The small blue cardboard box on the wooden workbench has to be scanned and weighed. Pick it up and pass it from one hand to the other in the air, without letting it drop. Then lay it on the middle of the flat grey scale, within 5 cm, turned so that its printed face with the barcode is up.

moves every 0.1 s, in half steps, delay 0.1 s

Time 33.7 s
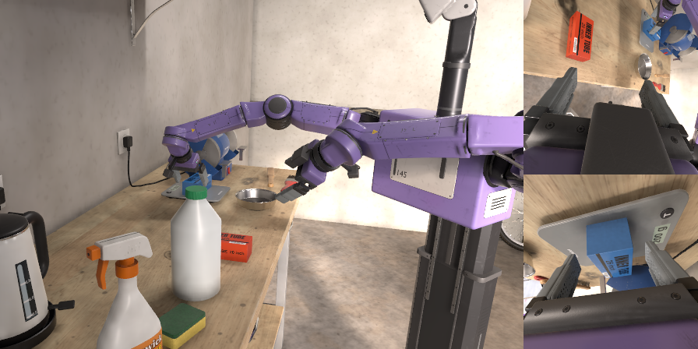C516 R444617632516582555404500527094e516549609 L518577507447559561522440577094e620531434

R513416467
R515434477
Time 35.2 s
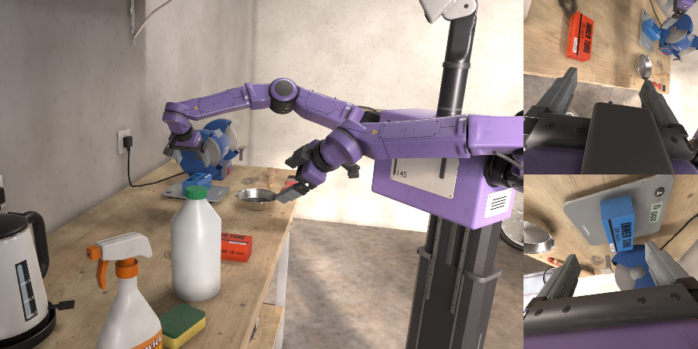C516 R447599625516582555404500527094e519538609 L518577507447559561522440577094e620531434

hold
hold
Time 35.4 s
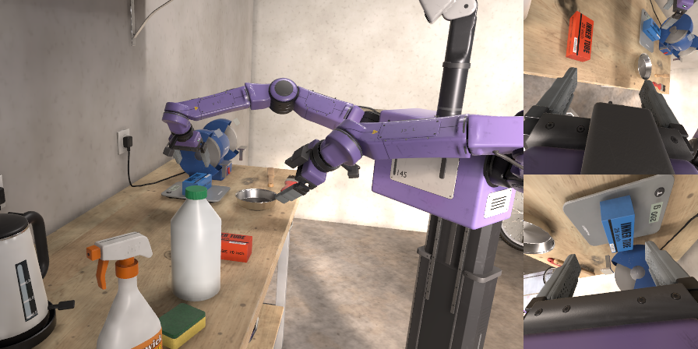C516 R447599625516582555404500527094e519538609 L518577507447559561522440577094e620531434

hold
hold
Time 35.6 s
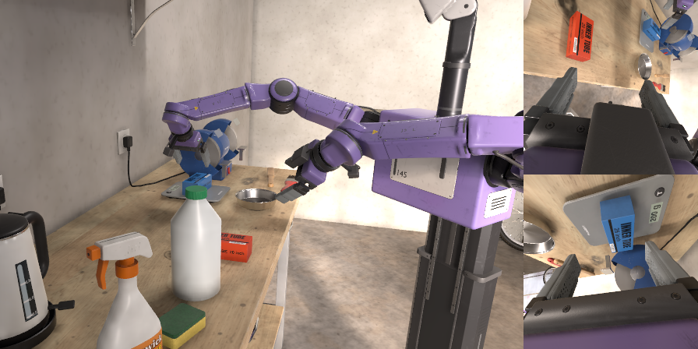C516 R447599625516582555404500527094e519538609 L518577507447559561522440577094e620531434

hold
hold
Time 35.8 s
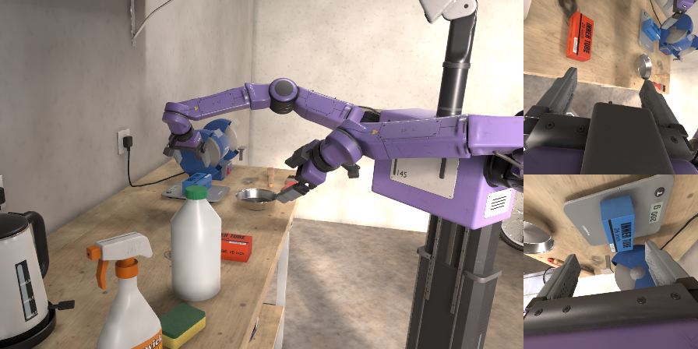C516 R447599625516582555404500527094e519538609 L518577507447559561522440577094e620531434

done
